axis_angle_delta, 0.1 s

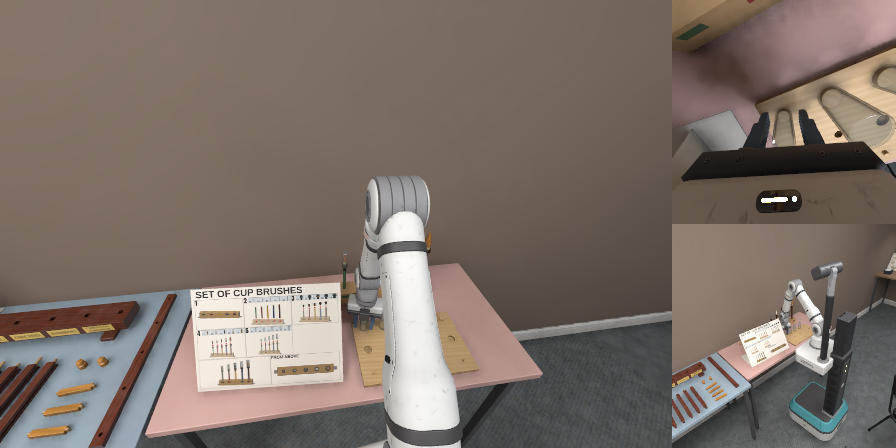R 514 -78 39, -1 0 -100, -38 -92 0, 41. Base. Camera 10 131 819, 81 -18 -56, -22 -98 0

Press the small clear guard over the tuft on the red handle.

position: -0.1 0.0 0.0; gripper: 0.1
base: 0.0 0.0 0.0
